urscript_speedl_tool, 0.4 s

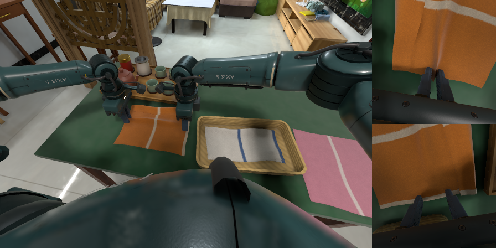R 0 433 348, 0 100 0, 11 0 99, 46. L -225 442 374, 0 100 -1, -11 -1 -99, 12. Base. Head 12 52. Camera 456, 0 79 62, 100 0 0

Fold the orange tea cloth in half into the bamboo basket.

speedl(in_tool([0.000, 0.000, 0.000, 0.00, 0.00, 0.00]), a=5) # right
rq_move(149) # right
speedl(in_tool([-0.001, 0.000, -0.002, 0.00, 0.00, 0.00]), a=5) # left
rq_move(244) # left
set_base([0.000, 0.000, 0.000])
set_head([0.00, 0.00])
